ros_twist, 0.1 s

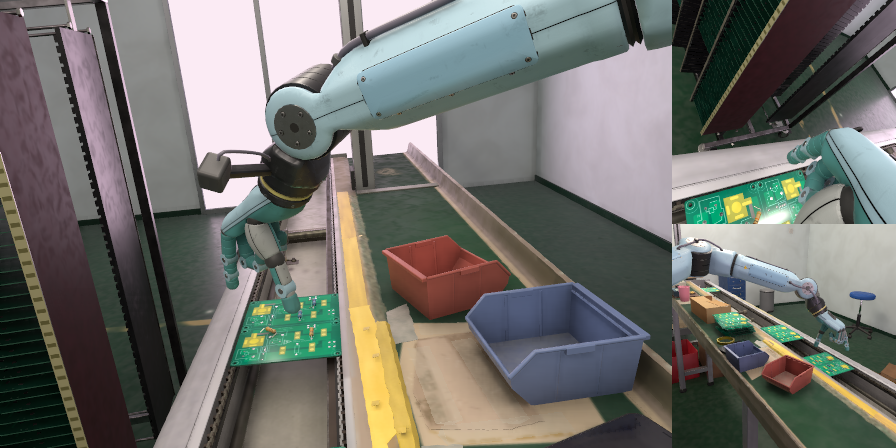R 733 495 59, 0 0 -100, 100 0 0, 69, tips 15 -10 124, 15 103 124, 7 44 74, -10 40 66, -21 39 60. Camera 272 809 302, 68 -67 -30, -72 -69 -10

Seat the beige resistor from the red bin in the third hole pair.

twist: {linear: {x: -0.005, y: 0.004, z: 0.067}, angular: {x: 0.00, y: 0.00, z: 0.00}}
gripper: {position: 0.056}
thumb: {thumb_x: 0.000, thumb_y: 0.033, thumb_z: 0.003}
index: {index_x: 0.000, index_y: -0.038, index_z: 0.004}
middle: {middle_x: 0.000, middle_y: 0.000, middle_z: 0.000}
ring: {ring_x: 0.000, ring_y: 0.000, ring_z: 0.000}
little: {little_x: 0.000, little_y: 0.000, little_z: 0.000}
